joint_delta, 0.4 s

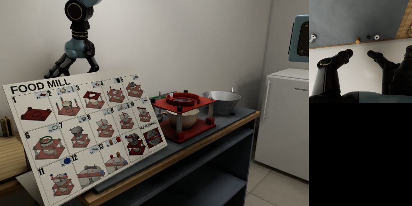R joints 0 58 8 76 -25 35 -40, 929 34 203, 24 -12 -96, 46 89 1, 42, tips 0 -34 176, 30 124 157, 0 31 178, -30 122 159. Torso joints 687. Base. Camera 175 722 393, 47 -83 -29, -87 -50 0

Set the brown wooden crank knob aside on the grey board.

R558567546453470441377501t500501500i500500500m500501500r500503497 B500500500
